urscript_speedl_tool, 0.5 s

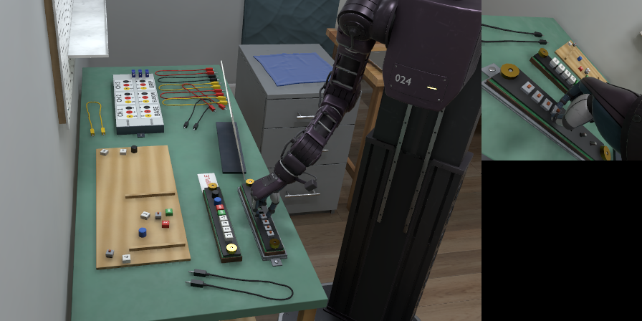R 119 853 1077, 2 100 3, -97 3 -23, 5, tips 13 26 104, 14 49 105, 5 37 53, -9 36 47, -18 35 43. Base. Camera 896, 4 54 84, 100 -7 0

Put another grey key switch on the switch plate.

speedl(in_tool([-0.001, -0.004, 0.001, -0.03, 0.04, 0.00]), a=5)
rq_move(255)
set_thumb([0.000, 0.000, 0.000])
set_index([0.000, 0.000, 0.000])
set_middle([0.000, 0.000, 0.000])
set_ring([0.000, 0.000, 0.000])
set_little([0.000, 0.000, 0.000])
set_base([0.000, 0.000, 0.000])
